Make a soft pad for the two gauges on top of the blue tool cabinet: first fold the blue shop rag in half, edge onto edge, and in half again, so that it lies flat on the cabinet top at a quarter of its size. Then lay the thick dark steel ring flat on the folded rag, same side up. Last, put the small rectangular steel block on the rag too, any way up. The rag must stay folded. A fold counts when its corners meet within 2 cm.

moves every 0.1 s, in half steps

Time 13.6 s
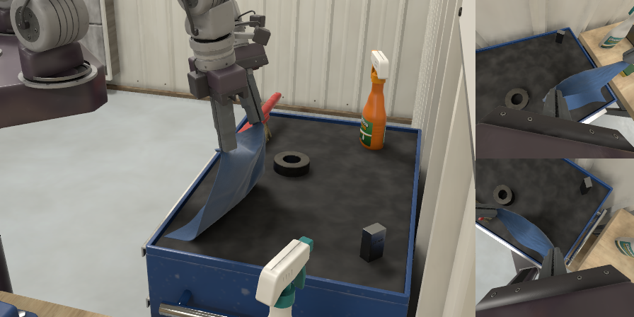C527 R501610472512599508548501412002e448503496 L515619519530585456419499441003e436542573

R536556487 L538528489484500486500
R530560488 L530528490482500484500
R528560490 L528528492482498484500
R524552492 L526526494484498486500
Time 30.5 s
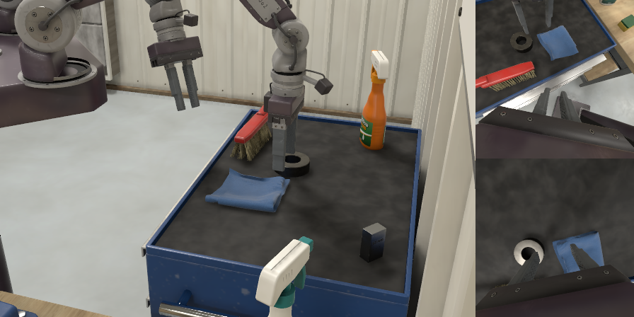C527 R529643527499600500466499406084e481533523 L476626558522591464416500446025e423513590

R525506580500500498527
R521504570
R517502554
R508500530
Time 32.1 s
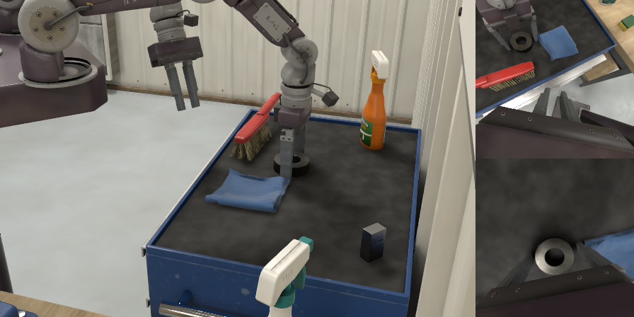C527 R535655541499600500466500406103e485548531 L476626558522591464416500446025e423513590

hold
R496498500500500498460
R498498500500500500460
R498498500500500500460
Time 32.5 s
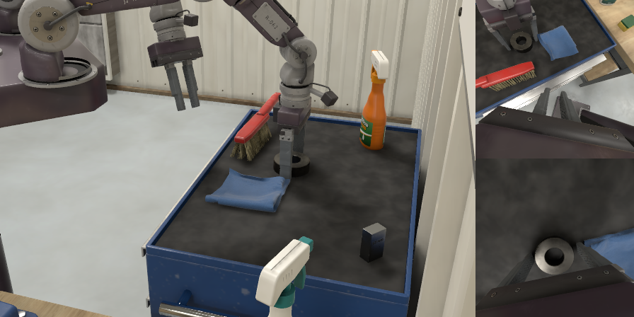C527 R535655541500600500466500406089e485547531 L476626558522591464416500446025e423513590

R496498502500500500460
R496498500500500500490
R496498502500500500490
R496494500500500500490
R496478500
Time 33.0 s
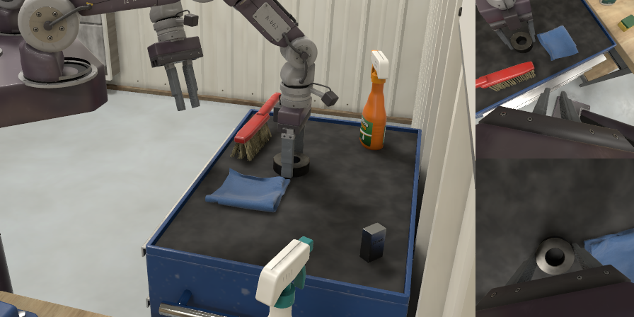C527 R535655541500600500466500406082e485547531 L476626558522591464416500446025e423513590

R498458502
R498446502
R496442502
R496458500
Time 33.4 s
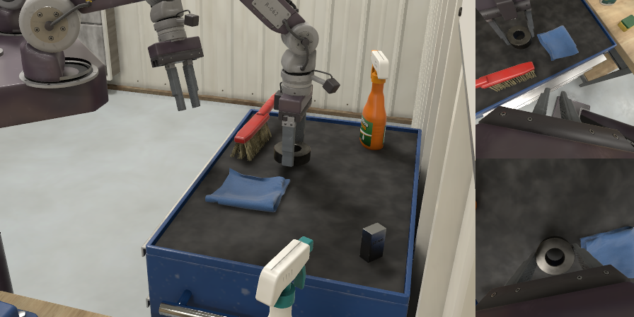C527 R535647542500600500466500406082e483541531 L476626558522591464416500446025e423513590

hold
hold
hold
R478490486500504500500
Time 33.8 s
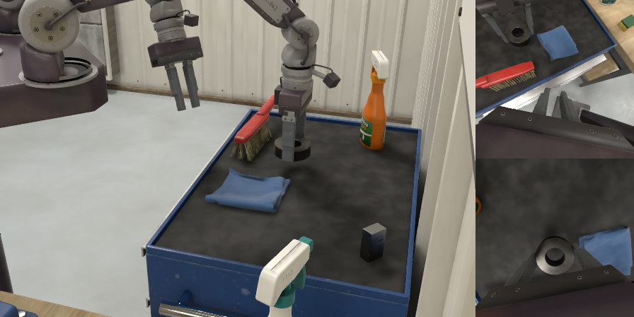C527 R535645541500600500466500406082e483540531 L476626558522591464416500446025e423513590

R456488469500508500500
R437484453500512500500
R427482443498512500500
R423482439498514500500
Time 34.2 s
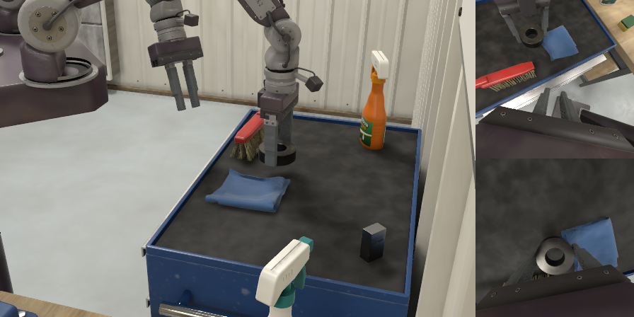C527 R524644532501600500459500409082e479529526 L476626558522591464416500446025e423513590

R425486441500514502500
R433498449500512502500
R443510457498510502500
R462524473498506502500
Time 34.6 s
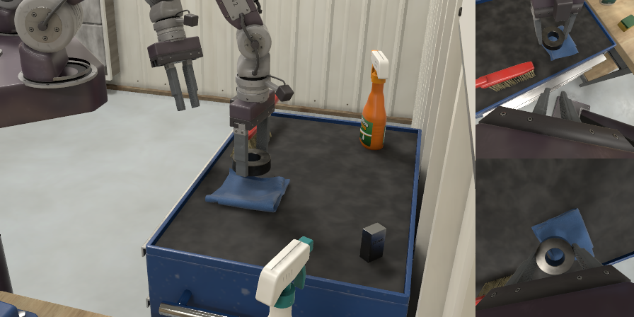C527 R510644521500600500451500413082e475522520 L476626558522591464416500446025e423513590

R480532488
R492532498
R498524500
R496514502
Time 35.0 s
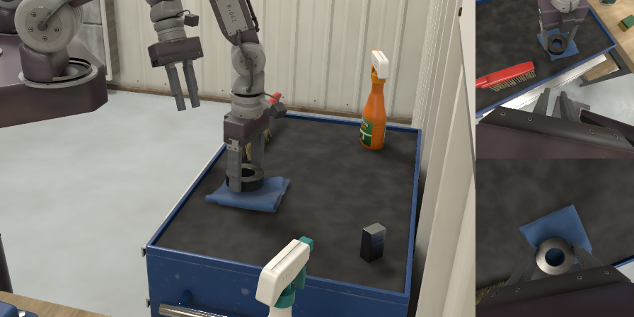C527 R508652519499600500450499413082e479527519 L476626558522591464416500446025e423513590

R496512502500500498524
hold
hold
hold
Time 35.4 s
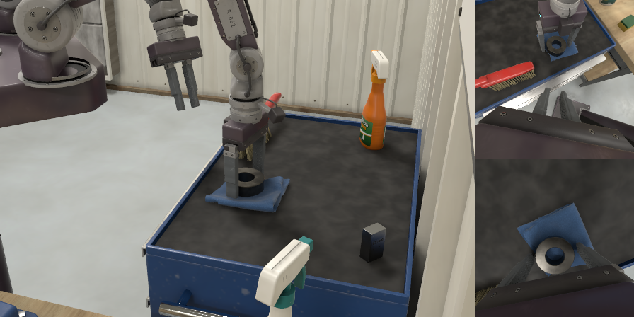C527 R508654519500600500450500413106e479528519 L476626558523591464416500446025e423513590

hold
hold
hold
hold
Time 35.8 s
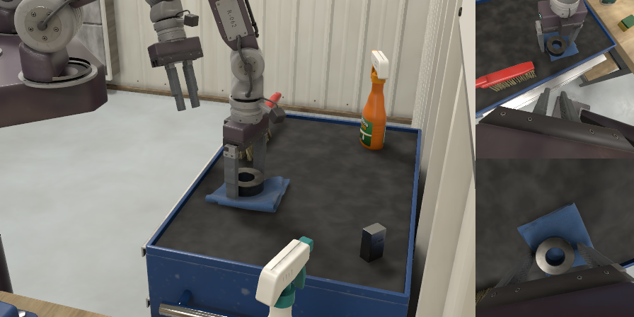C527 R508654519500600500450500413106e479529519 L476626558522591464416500446025e423513590

hold
R496476500
R498454500
R498436498
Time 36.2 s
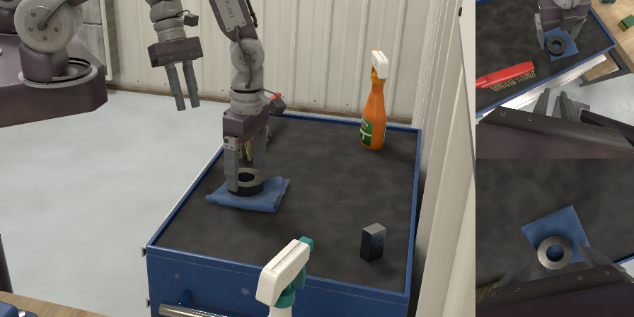C527 R508648519500600500450500413106e477525519 L476626558522591464416500446025e423513590

R504428494500502500496
R522438476494506494500
R543456455488512486494
R561476439482516482500
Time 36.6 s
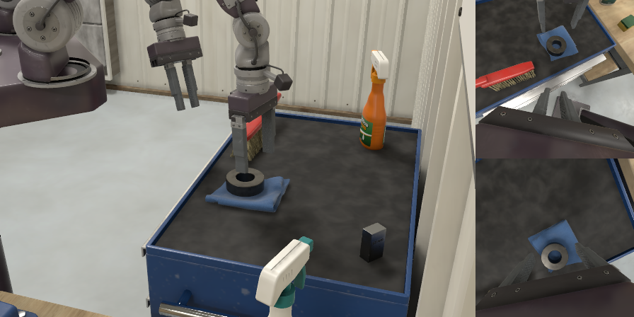C527 R515636512507600494445499416096e472518517 L476626558522591464416500446025e423513590

R573490429478518478494
R577496423478520476500
R577494421478520476494
R575492421476520476500
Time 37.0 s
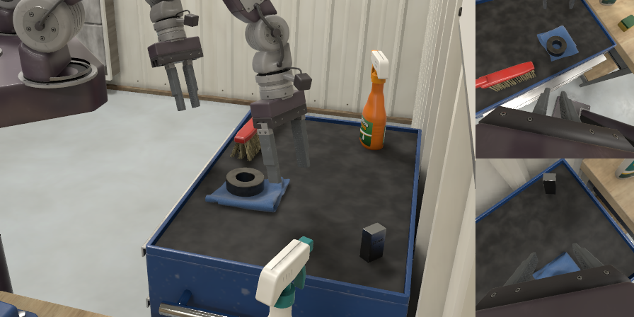C527 R531636496519595477433496426084e475522514 L476626558522591464416500446025e423513590

R575492421476518474494
R577492423476518474500
R577492423478520474493
R577492421478520476500
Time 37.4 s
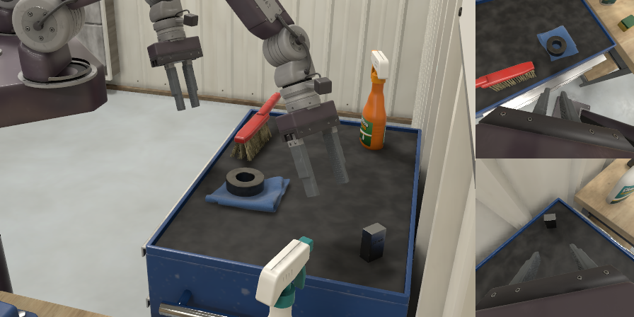C527 R547635479530586459423497437071e480530512 L476626558523591464416500446025e423513590

R575492423478518476496
R563492433478516478500
R549492447482512482500
R528494470490508488500
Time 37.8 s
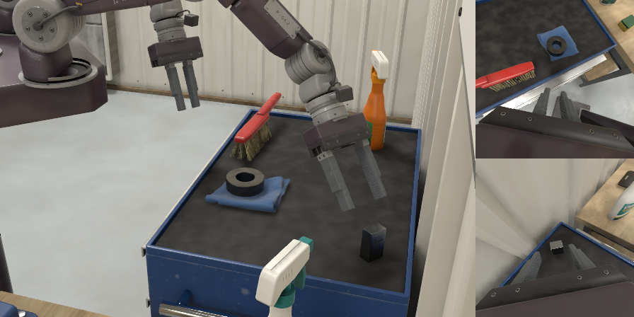C527 R560633466535576445416499446067e485542510 L476626558522591464416500446025e423513590

hold
hold
hold
R502524482
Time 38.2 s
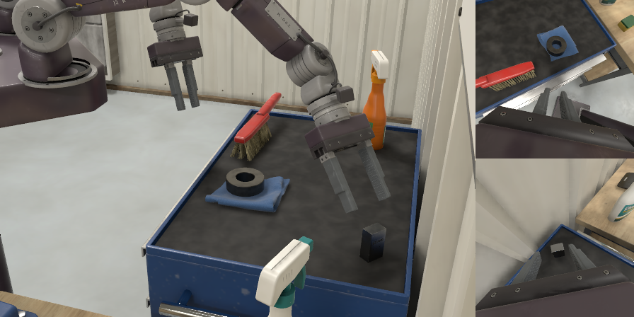C527 R561634465536575444416500446067e485544510 L476626558523591464416500446025e423513590

R507550464
R509558462
R510552472
R506534486
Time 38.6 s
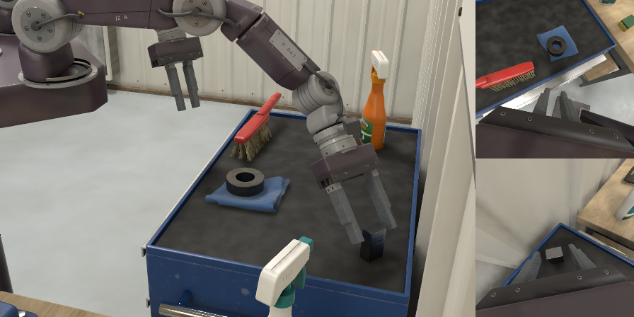C527 R563646458535575444416500446067e487556505 L476626558522591464416500446025e423513590

R502516494
hold
hold
hold
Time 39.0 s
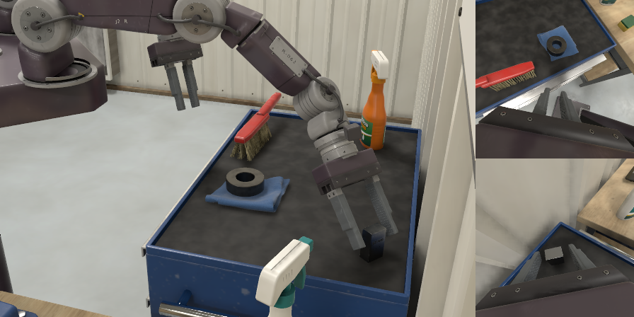C527 R564647457536575444416500446067e488559505 L476626558523591464416500446025e423513590

R498498500500500500460
R498498500500500500460
R496498502500500500460
R496496502500500500460
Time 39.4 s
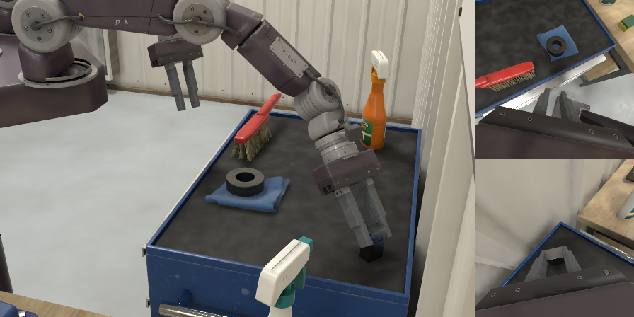C527 R564647457536575444416500446035e488559505 L476626558522591464416500446025e423513590

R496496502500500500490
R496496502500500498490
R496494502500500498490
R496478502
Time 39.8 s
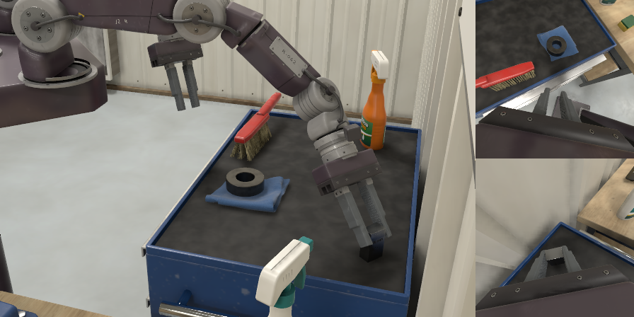C527 R564647457536575444416500446035e488559505 L476626558522591464416500446025e423513590

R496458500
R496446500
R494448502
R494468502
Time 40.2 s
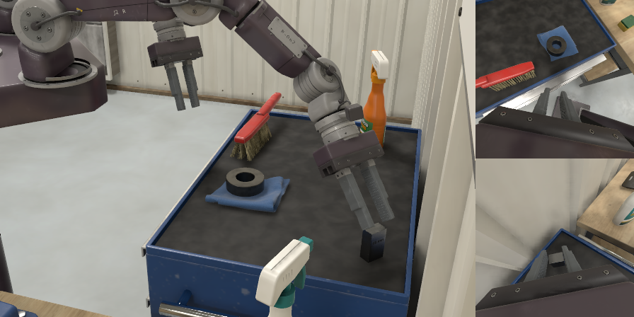C527 R564637457537574444416501446036e487551505 L476626558522591464416500446025e423513590

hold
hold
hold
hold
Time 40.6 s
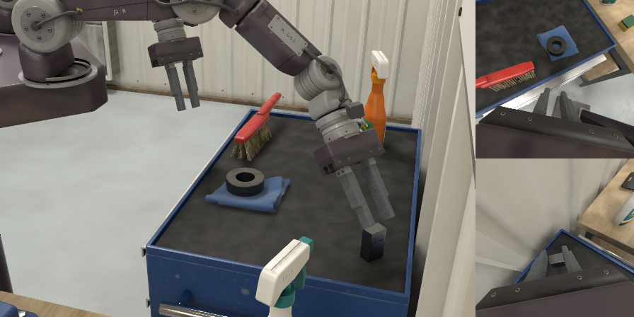C527 R564637457536574444416500446035e486550505 L476626558522591464416500446025e423513590

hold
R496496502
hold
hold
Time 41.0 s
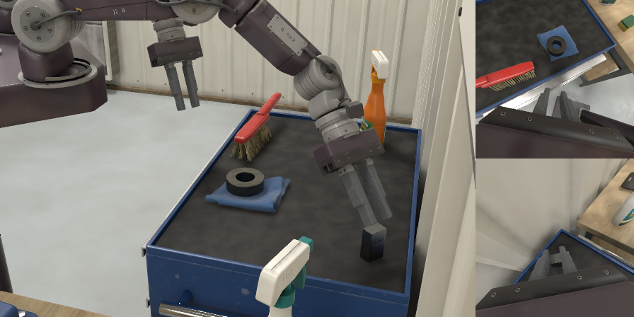C527 R564637457536574444416500446025e486550505 L476626558522591464416500446025e423513590

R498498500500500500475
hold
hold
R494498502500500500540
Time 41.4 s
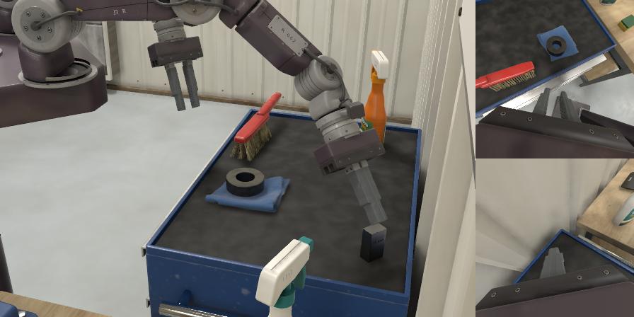C527 R564637457536575444416500446000e486551505 L476626558522591464416500446025e423513590

R496496502500500500540
R496496502498500500540
R496498500498500500540
R496498500500500500540
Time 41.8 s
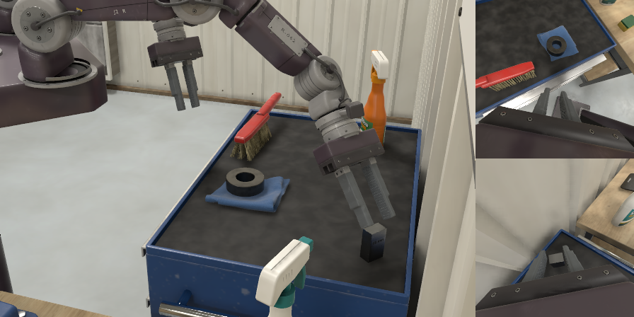C527 R564637457536574443416500446054e487551505 L476626558522591464416500446025e423513590

hold
hold
hold
R498500502
R496514502
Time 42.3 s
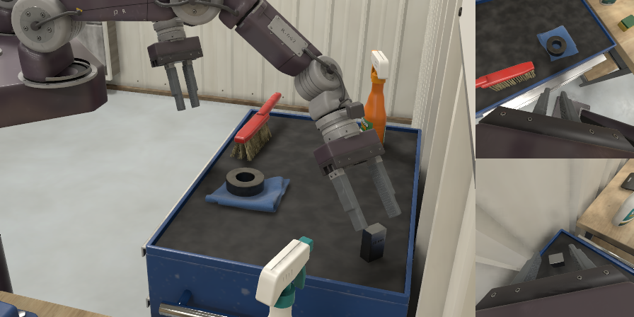C527 R564637457536574444416500446067e487551505 L476626558522591464416500446025e423513590

R496530504
R496538504
R496536504
R496526502
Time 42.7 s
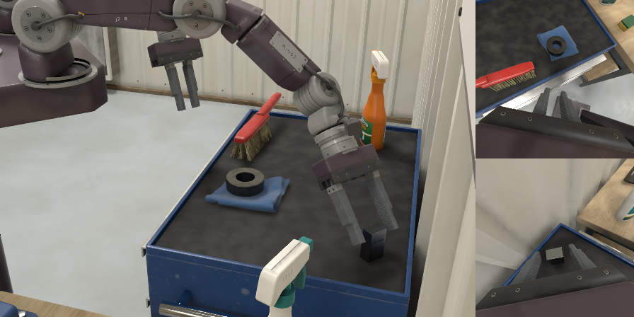C527 R563646458536574444416500446067e487557505 L476626558522591464416500446025e423513590

R496514502
hold
hold
hold
R496498500500500500460
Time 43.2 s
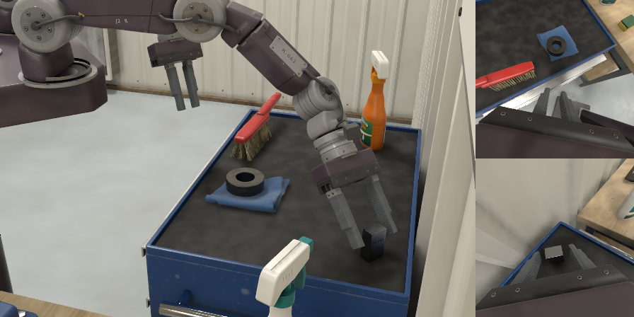C527 R563647458536574444416500446067e488559505 L476626558522591464416500446025e423513590

R496498500500500500460
R496498500500500500460
R496496500500500500490
R496486500500500500490
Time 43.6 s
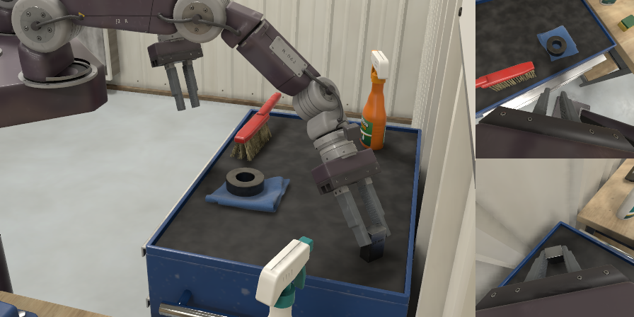C527 R563647458536574444416500446035e488559505 L476626558522591464416500446025e423513590

R496468502500500498490
R498450502
R496444502
R496454502
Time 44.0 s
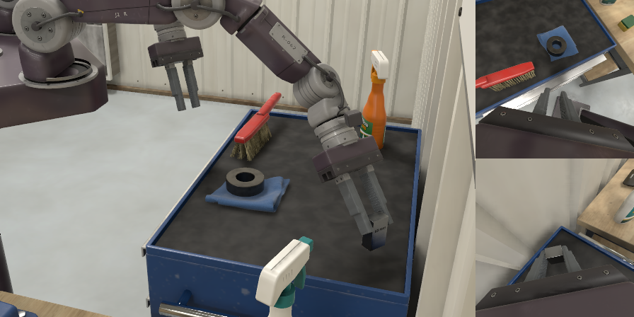C527 R563640458536574444416500446035e487552505 L476626558522591464416500446025e423513590

R496476502
hold
hold
hold
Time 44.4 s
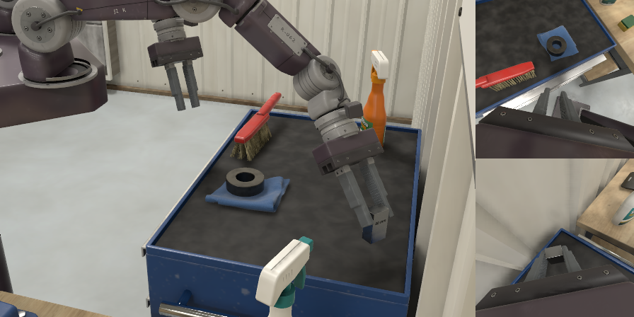C527 R563637458536574444416500446035e486550505 L476626558522591464416500446025e423513590

R486496510508504502500
R476498518518508502500
R468500524526510504500
R462502531532514504500
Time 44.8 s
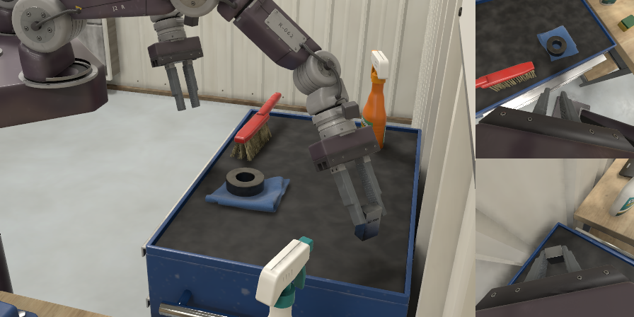C527 R560638461532581451413505451035e485547504 L476626558522591464416500446025e423513590

R462502535534514504500
R462502535534514506500
R462502533534514506500
R462502535536516503500
